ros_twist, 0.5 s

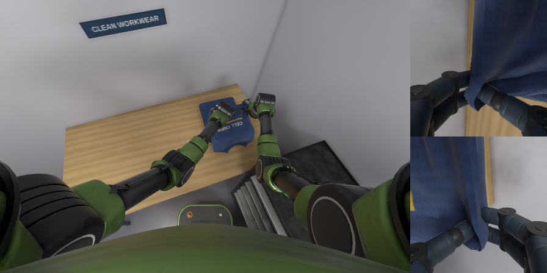R 731 -249 230, 75 22 -62, 60 17 78, 0, tips 0 -8 141, 12 9 144, -12 9 144. L 675 -56 231, 76 22 -61, -59 -17 -79, 0, tips 0 5 140, 12 -9 145, -12 -10 146. Base. Head 0 62. Camera 100 -2 1024, 47 0 -88, 0 -100 0

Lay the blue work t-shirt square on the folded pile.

right_twist: {linear: {x: 0.026, y: 0.008, z: -0.022}, angular: {x: 0.00, y: 0.00, z: 0.00}}
right_gripper: {position: 0.000}
right_thumb: {thumb_x: 0.000, thumb_y: 0.000, thumb_z: 0.000}
right_index: {index_x: 0.000, index_y: 0.000, index_z: 0.000}
right_middle: {middle_x: 0.000, middle_y: 0.000, middle_z: 0.000}
left_twist: {linear: {x: 0.026, y: 0.008, z: -0.022}, angular: {x: 0.00, y: 0.00, z: 0.00}}
left_gripper: {position: 0.000}
left_thumb: {thumb_x: 0.000, thumb_y: 0.000, thumb_z: 0.000}
left_index: {index_x: 0.000, index_y: 0.000, index_z: 0.000}
left_middle: {middle_x: 0.000, middle_y: 0.000, middle_z: 0.000}
cmd_vel: {linear: {x: 0.000, y: 0.000}, angular: {z: 0.000}}
head: {pan: 0.00, tilt: 0.00}
